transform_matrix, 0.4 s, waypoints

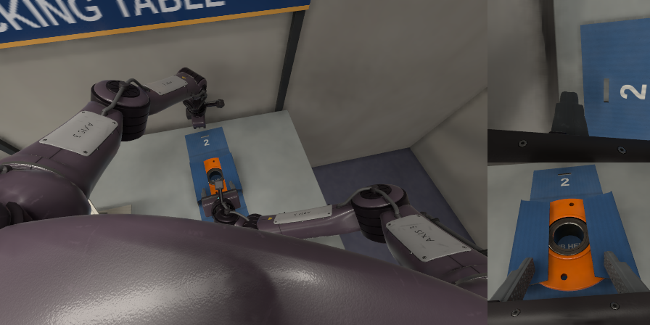R 366 157 61, 68 36 -64, 47 -88 0, 86. L 644 305 38, 21 12 -97, -93 -29 -24, 0. Base. Head 12 62. Camera 116 14 772, 46 9 -88, 20 -98 0
right matrix: 0.567 0.469 0.677 0.366 0.301 -0.883 0.360 0.157 0.767 -0.001 -0.642 0.061; gripper: 0.086
left matrix: 0.314 -0.926 0.210 0.644 -0.948 -0.295 0.117 0.305 -0.047 -0.236 -0.971 0.038; gripper: 0.000
base: 0.000 0.000 0.000
head: 0.201 1.082

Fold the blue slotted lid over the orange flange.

right matrix: 0.570 0.470 0.674 0.367 0.303 -0.883 0.360 0.156 0.764 -0.001 -0.645 0.060
left matrix: 0.314 -0.926 0.209 0.644 -0.948 -0.295 0.117 0.305 -0.047 -0.235 -0.971 0.018
